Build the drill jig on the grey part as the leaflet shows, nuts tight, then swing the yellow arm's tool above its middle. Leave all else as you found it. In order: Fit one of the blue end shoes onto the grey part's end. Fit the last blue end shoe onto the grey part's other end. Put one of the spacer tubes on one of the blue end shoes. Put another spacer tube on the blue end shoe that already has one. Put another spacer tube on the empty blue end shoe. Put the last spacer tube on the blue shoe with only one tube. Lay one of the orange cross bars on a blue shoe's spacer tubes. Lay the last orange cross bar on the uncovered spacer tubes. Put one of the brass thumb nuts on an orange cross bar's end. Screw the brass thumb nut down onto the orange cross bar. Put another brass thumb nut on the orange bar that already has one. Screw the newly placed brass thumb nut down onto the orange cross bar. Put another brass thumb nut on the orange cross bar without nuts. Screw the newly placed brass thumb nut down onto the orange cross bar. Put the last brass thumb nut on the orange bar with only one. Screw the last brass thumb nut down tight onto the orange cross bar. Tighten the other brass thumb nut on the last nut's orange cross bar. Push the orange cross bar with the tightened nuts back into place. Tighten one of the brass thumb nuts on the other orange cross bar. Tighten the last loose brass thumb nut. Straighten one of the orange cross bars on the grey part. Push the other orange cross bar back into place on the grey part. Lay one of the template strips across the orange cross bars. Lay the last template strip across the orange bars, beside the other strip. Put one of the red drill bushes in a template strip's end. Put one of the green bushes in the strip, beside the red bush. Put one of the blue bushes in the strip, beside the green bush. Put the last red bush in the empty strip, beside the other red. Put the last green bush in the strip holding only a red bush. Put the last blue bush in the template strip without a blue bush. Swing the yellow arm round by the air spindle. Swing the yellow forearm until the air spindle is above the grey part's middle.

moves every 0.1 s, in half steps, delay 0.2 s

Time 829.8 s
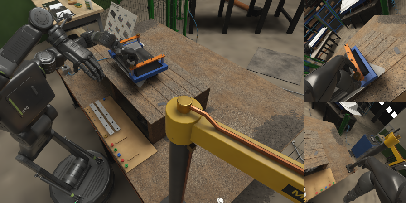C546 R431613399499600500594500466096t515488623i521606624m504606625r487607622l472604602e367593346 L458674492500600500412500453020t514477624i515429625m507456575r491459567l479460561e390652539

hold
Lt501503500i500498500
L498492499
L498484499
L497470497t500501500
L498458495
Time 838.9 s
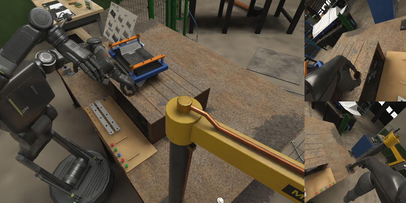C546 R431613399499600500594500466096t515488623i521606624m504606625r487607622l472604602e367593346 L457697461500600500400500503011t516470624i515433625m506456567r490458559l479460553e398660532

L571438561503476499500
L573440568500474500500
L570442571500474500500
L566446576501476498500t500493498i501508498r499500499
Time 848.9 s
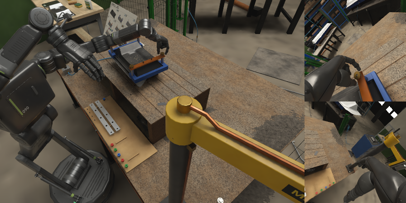C546 R431613399499600500594500466096t515488623i521606624m504606625r487607622l472604602e367593346 L506673522499600500418500443012t502471625i527433625m506456574r490459565l479460559e412650518

Lt509499499i493502500
Lt503494499i498506499
Lt501492499i501509499
Lt499493499
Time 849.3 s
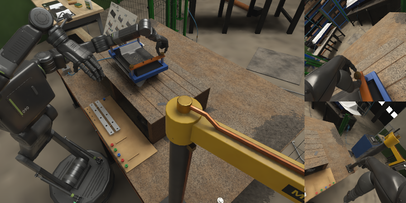C546 R432613399499600500594500466096t515488623i521606624m504606625r487607622l472604602e367594346 L506673522499600500418500443014t516472624i515432625m507456574r490459565l479460559e412650518

Lt498494499i501506499
Lt497494499i502506499
Lt495494499i504506498
Lt494493499i506507498
Lt493491499i506508498
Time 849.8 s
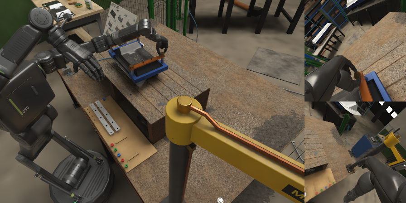C546 R432613399499600500594500466096t515488623i521606624m504606625r487607622l472604602e367594346 L506673522499600500418500443011t514471624i516434625m507456574r490459565l479460559e412650518

Lt494490499i505509499
Lt496490499i504509499
Lt497490499i502509498
Lt496498500i503502500
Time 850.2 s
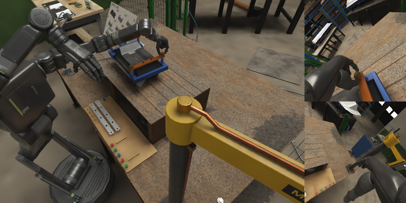C546 R432613399499600500594500466096t515488623i521606624m504606625r487607622l472604602e367594346 L506673522499600500418500443006t505467625i525437625m506456574r490459565l479460559e412650518

Lt495501500i504499500
Lt495503500i504498500
L496498499t499505500i500495500
Lt507508500i493492500
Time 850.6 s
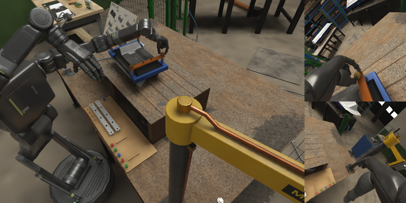C546 R432613399499600500594500466096t515488623i521606624m504606625r487607622l472604602e367594346 L506673522499600500418500443004t498466625i531439625m506456574r490459565l479460559e412650518

Lt515509500i486492500
Lt516507500i485495500
Lt511501499i491500499
Lt505496499i497505499
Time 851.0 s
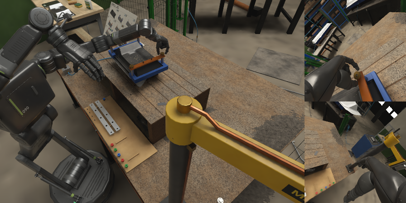C546 R432613399499600500594500466096t515488623i521606624m504606625r487607622l472604602e367594346 L506673522499600500418500443016t509474625i521430625m506456574r490459565l479460559e412650518

Lt502492499i500508499
Lt501491499i501508499
Lt498494499
Lt497494499i502506499
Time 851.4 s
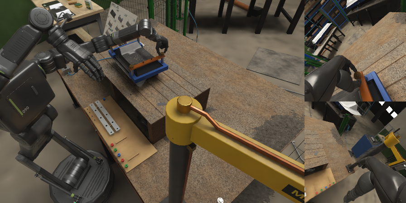C546 R432613399499600500594500466096t515488623i521606624m504606625r487607622l472604602e367594346 L506673522499600500418500443011t516471624i515434625m507456574r490459565l479460559e412650518

Lt495494499i503506499
Lt494493499i505507499
Lt494492499i506508499
Lt494491499i506508499
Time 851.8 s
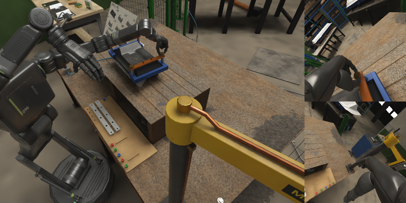C546 R432613399499600500594500466096t515488623i521606624m504606625r487607622l472604602e367594346 L506673522499600500418500443010t512470625i519435625m506456574r490459565l479460559e412650518

Lt495490499i504509498
Lt496490499i502509498
Li501508498
Lt496500500i504501500
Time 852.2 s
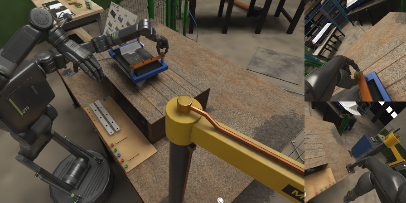C546 R432613399499600500594500466096t515488623i521606624m504606625r487607622l472604602e367594346 L506673522499600500418500443003t503466625i527439625m506456574r490459565l479460559e412650518

Lt495503500i505498500
Lt497504500i503496500
Lt503507500i496493500
Lt511509500i488492500
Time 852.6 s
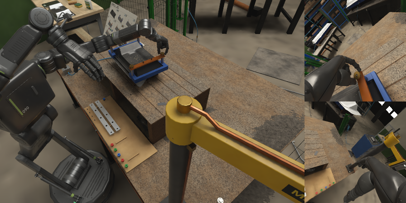C546 R431613399499600500594500466096t515488623i521606624m504606625r487607622l472604602e367594346 L506673522499600500418500443005t497467625i532438625m506456574r490459565l479460559e412650518

Lt516508500i484493500
Lt514503499i488497500
Lt508498499i495503500
Lt503493499i499507499
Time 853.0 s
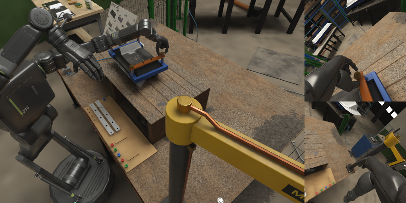C546 R432613399499600500594500466096t515488623i521606624m504606625r487607622l472604602e367594346 L506673522499600500418500443018t514475625i516429625m506456574r490459565l479460559e412650518

Lt501491499i501509499
Lt499493499i501507499
Lt497494499
Lt496494499i502506499
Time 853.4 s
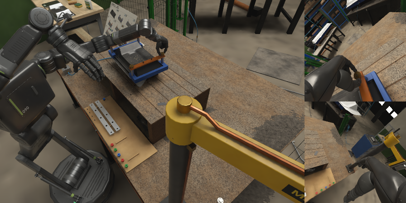C546 R431613399499600500594500466096t515488623i521606624m504606625r487607622l472604602e367594346 L506673522499600500418500443011t516471624i515434625m507456574r490459565l479460559e412650518

Lt494494499i504507499
Lt494492499i506507499
Lt493491499i506508498
Lt494490499i505509498
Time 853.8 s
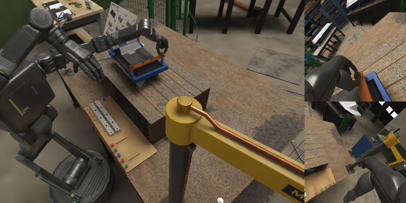C546 R432613399499600500594500466096t515488623i521606624m504606625r487607622l472604602e367594346 L506673522499600500418500443010t510470625i520435626m506456574r490459565l479460559e412650518

Lt496490499i504509498
Lt498491499i502509498
Lt496499500i503502500
Lt495502500i505499500
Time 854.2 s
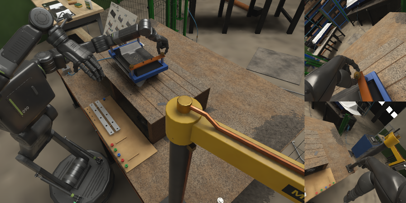C546 R432613399499600500594500466096t515488623i521606624m504606625r487607622l472604602e367594346 L506673522499600500418500443002t502465625i528439625m506456574r490459565l479460559e412650518

Lt496503500i504497500
Lt501506500i499494500
Lt509508500i491492500
Lt515509500i485492500
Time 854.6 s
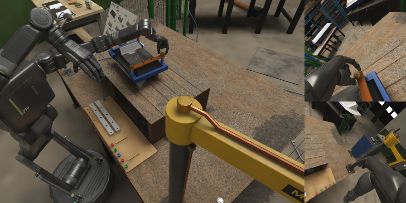C546 R431613399499600500594500466096t515488623i521606624m504606625r487607622l472604602e367594346 L506673522499600500418500443007t498468625i532436625m506456574r490459565l479460559e412650518

Lt515506499i486495500
Lt510500499i492501500
Lt504495499i497506499
Lt501491499i500509499
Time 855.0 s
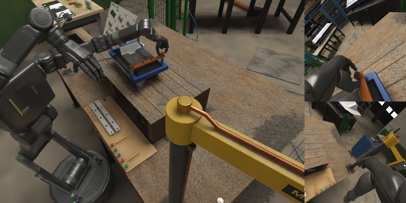C546 R432613399499600500594500466096t515488623i521606624m504606625r487607622l472604602e367594346 L506673522499600500418500443018t515475624i515429625m506456574r490459565l479460559e412650518

Lt499492499i501508499
Lt498494499i501506499
Lt497494499i502506499
Lt496494499i504506499
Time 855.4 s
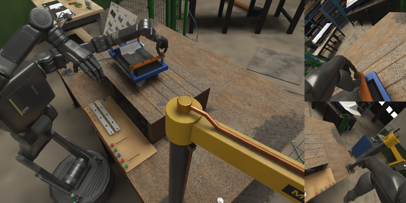C546 R431613399499600500594500466096t515488623i521606624m504606625r487607622l472604602e367594346 L506673522499600500418500443011t515471624i515434625m507456574r490459565l479460559e412650518

Lt494493499i506507499
Lt493492499i506508498
Lt493491499i505509498
Lt495490499i504509498
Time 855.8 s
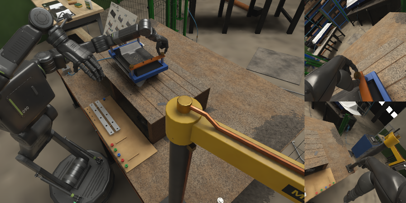C546 R431613399499600500594500466096t515488623i521606624m504606625r487607622l472604602e367594346 L506673522499600500418500443009t509469625i522435625m506456574r490459565l479460559e412650518

Lt497490499i503509498
Lt496497500i503503500
Lt496501500i504500500
Lt495503500i504498500
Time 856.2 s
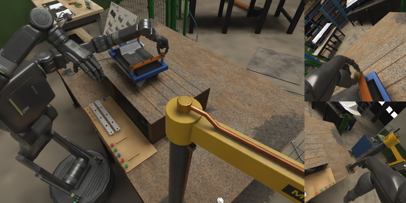C546 R432613399499600500594500466096t515488623i521606624m504606625r487607622l472604602e367594346 L506673522499600500418500443002t501464625i529440625m506456574r490459565l479460559e412650518

Lt498505500i501496500
Lt505507500i494493500
Lt513508500i487492500
Lt517507500i485494500
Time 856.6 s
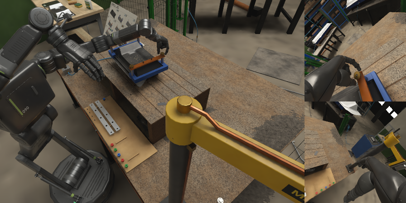C546 R432613399499600500594500466096t515488623i521606624m504606625r487607622l472604602e367594346 L506673522499600500418500443009t499469625i530435625m506456574r490459565l479460559e412650518

Lt513503499i490498500
Lt506497499i495503500
Lt502492499i500508499
Lt500491499i501509499
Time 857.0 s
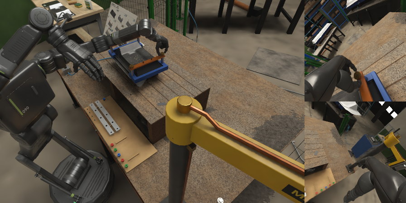C546 R432613399499600500594500466096t515488623i521606624m504606625r487607622l472604602e367594346 L506673522499600500418500443016t516474624i515430625m506456574r490459565l479460559e412650518

Lt498494499
Lt497494499i501506499
Lt496494499i503506499
Lt495493499i505507498
Lt493492499i506507498
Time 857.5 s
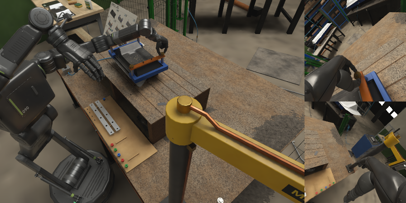C546 R432613399499600500594500466096t515488623i521606624m504606625r487607622l472604602e367594346 L506673522499600500418500443011t515471624i516434625m507456574r490459565l479460559e412650518

Lt493491499i506508498
Lt495490499i505509499
Lt496490499i503509499
Li501509498
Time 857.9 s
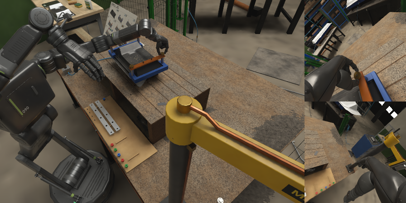C546 R432613399499600500594500466096t515488623i521606624m504606625r487607622l472604602e367594346 L506673522499600500418500443007t506468625i524437625m506456574r490459565l479460559e412650518

Lt495499500i503501500
Lt495502500i505498500
Lt496504500i503497500
Lt503507500i498494500
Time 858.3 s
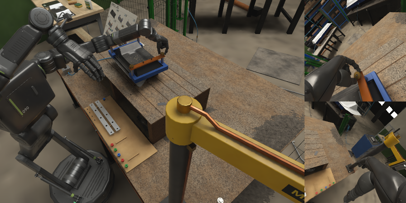C546 R432613399499600500594500466096t515488623i521606624m504606625r487607622l472604602e367594346 L506673522499600500418500443002t499465625i530440625m506456574r490459565l479460559e412650518

Lt511509500i490492500
Lt516508500i485492500
Lt514504499i487497499
Lt508499499i493502499
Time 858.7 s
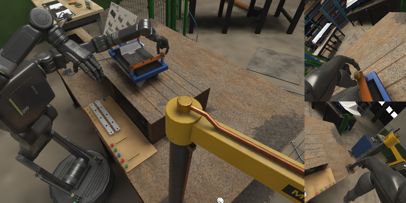C546 R431613399499600500594500466096t515488623i521606624m504606625r487607622l472604602e367593346 L506673522499600500418500443014t505472625i525432625m506456574r490459565l479460559e412650518

Lt503494499i498506499
Lt501492499i500509499
Lt499493499
Lt498494499i501506499
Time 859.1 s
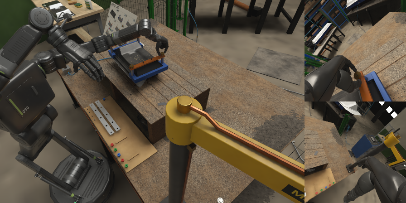C546 R432613399499600500594500466096t515488623i521606624m504606625r487607622l472604602e367594346 L506673522499600500418500443012t516472624i515433624m507456574r490459565l479460559e412650518

Lt497494499i502506499
Lt496494499i503506499
Lt495493499i505506499
Lt494493499i505507499
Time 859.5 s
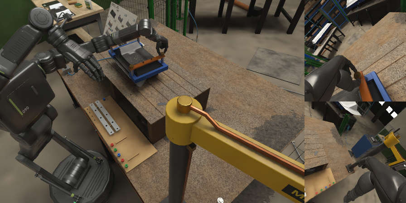C546 R432613399499600500594500466096t515488623i521606624m504606625r487607622l472604602e367594346 L506673522499600500418500443011t514471624i516434625m507456574r490459565l479460559e412650518

Lt495492499i505508499
Lt496492499i504508498
Lt497492499
Lt496499500i502501500
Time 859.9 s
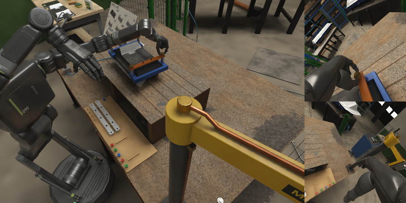C546 R432613399499600500594500466096t515488623i521606624m504606625r487607622l472604602e367594346 L506673522499600500418500443007t506468625i524437625m506456574r490459565l479460559e412650518

Lt496502500i503498500
Lt497504500i504497500
L496498499t500505500i500496500
Lt506506500i494494500
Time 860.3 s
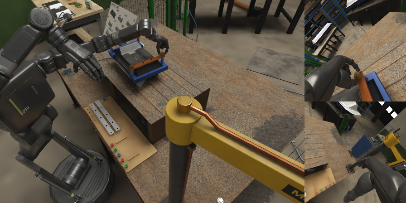C546 R432613399499600500594500466096t515488623i521606624m504606625r487607622l472604602e367594346 L506673522499600500418500443008t501469625i528436625m506456574r490459565l479460559e412650518

Lt512506500i489495500
Lt513504500i488496500
Lt509500500i493501500
Lt504495499i497505499
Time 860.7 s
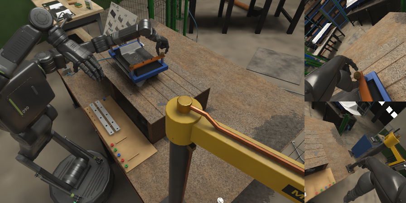C546 R432613399499600500594500466096t515488623i521606624m504606625r487607622l472604602e367594346 L506673522499600500418500443018t512476625i518429625m506456574r490459565l479460559e412650518

Lt501491499i500509499
Lt500491499i501509499
Lt498494499
hold
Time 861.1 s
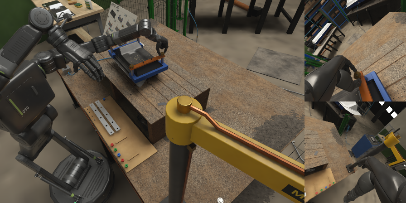C546 R431613399499600500594500466096t515488623i521606624m504606625r487607622l472604602e367594346 L506673522499600500418500443011t516471625i515434625m507456574r490459565l479460559e412650518

hold
Lt498494499
Lt497494499i502506499
hold
Lt497494498i502506498
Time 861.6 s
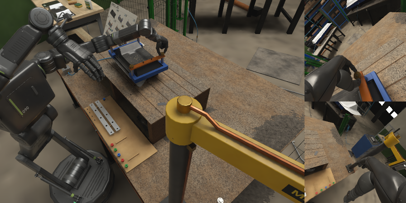C546 R432613399499600500594500466096t515488623i521606624m504606625r487607622l472604602e367594346 L506673522499600500418500443011t515471625i515435625m507456574r490459565l479460559e412650518

Li502506498
hold
Lt498502500i501497500
Lt498505500i501494500
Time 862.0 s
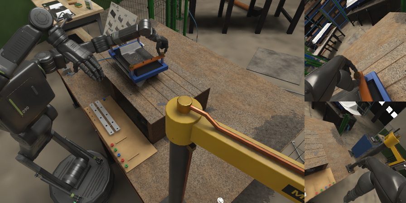C546 R432613399499600500594500466096t515488623i521606624m504606625r487607622l472604602e367594346 L506673522499600500418500443010t512471624i518435625m506456574r490459565l479460559e412650518

Lt499505500
Lt502504500i499497500
Lt504502500i497499500
Lt505501500i496499500
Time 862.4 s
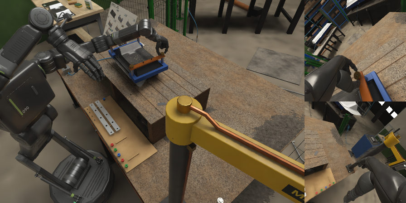C546 R431613399499600500594500466096t515488623i521606624m504606625r487607622l472604602e367593346 L506673522499600500418500443018t511475624i519430625m506456574r490459565l479460559e412650518

Lt503499500i497501500
Lt502496500i499504500
Lt501492499i501508499
Lt500490499i501509499
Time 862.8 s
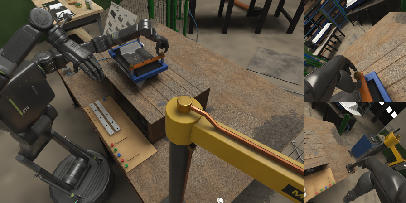C546 R432613399499600500594500466096t515488623i521606624m504606625r487607622l472604602e367594346 L506673522499600500418500443019t516476624i515429625m507456574r490459565l479460559e412650518

Lt499493499i501507499
Lt498494499
hold
hold
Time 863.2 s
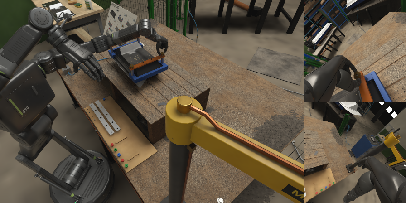C546 R431613399499600500594500466096t515488623i521606624m504606625r487607622l472604602e367594346 L506673522499600500418500443011t515471625i515434625m507456574r490459565l479460559e412650518

hold
Lt498494499
hold
Li501506499
hold
Lt499502500i500499500
Lt499505500i500495500
Lt499505500
Lt500504500i500496500
Lt502502500i499498500
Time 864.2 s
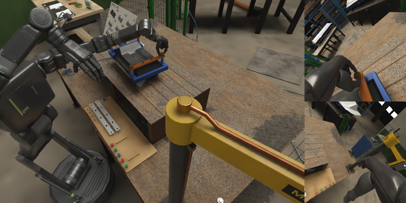C546 R432613399499600500594500466096t515488623i521606624m504606625r487607622l472604602e367594346 L506673522499600500418500443017t514475625i516430625m507456574r490459565l479460559e412650518

hold
Lt502500500i499500500
Lt501497500i499503500
Lt501493499i500506499
Lt500491499i501509499
Lt498492499i501508499
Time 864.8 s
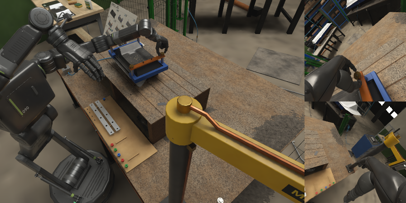C546 R432613399499600500594500466096t515488623i521606624m504606625r487607622l472604602e367594346 L506673522499600500418500443015t516473624i515431625m507456574r490459565l479460559e412650518

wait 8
Lt500494499
Lt500498499i500502499
Lt500503500i500497500
Lt500505500i500495500
hold
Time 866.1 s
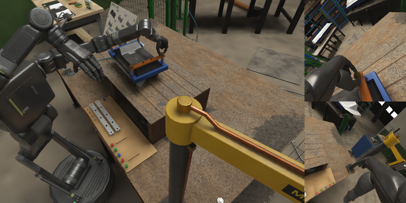C546 R432613399499600500594500466096t515488623i521606624m504606625r487607622l472604602e367594346 L506673522499600500418500443012t515472625i515433625m507456574r490459565l479460559e412650518

hold
Lt499501500
hold
Lt500501500
hold
Lr500501501l500501500
Lt500498500
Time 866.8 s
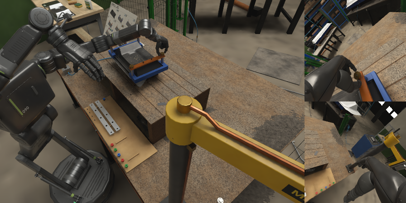C546 R432613399499600500594500466096t515488623i521606624m504606625r487607622l472604602e367594346 L506673522499600500418500443019t515476625i515429625m507456574r490460566l479461559e412650518

Lt500494500i500504501
hold
Lt500494500i500505500
Lt500500499i500507500
Li500507500
Lt500495499i500504499r500500499
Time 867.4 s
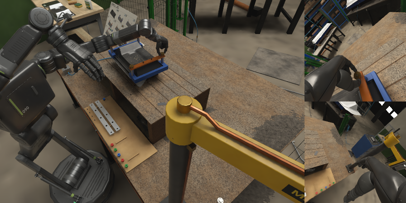C546 R431613399499600500594500466096t515488623i521606624m504606625r487607622l472604602e367594346 L506673522499600500418500443012t515471625i515433626m507456574r490460566l479461559e412650518

Lt501492499i501505498m500501498r500500497l500499498
Lm500500497l501500497
Lm500500497r500500497l501500497
Lm500500497r500500497l500499498
